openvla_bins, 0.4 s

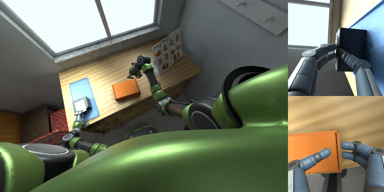R -82 -167 878, -6 25 97, 94 -30 14, 20, tips 0 -19 129, 12 18 131, -12 18 130. L -520 131 796, -12 -89 44, 0 45 89, 0, tips 0 8 145, 12 -7 146, -12 -6 146. Base. Camera 1644, 0 -41 -91

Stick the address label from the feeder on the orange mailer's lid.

128 128 128 128 128 128 41 128 128 128 128 128 128 128 128 128 131 140 77 128 128 128 0 128 127 128 128 128 128 128 128 128 128 128 128
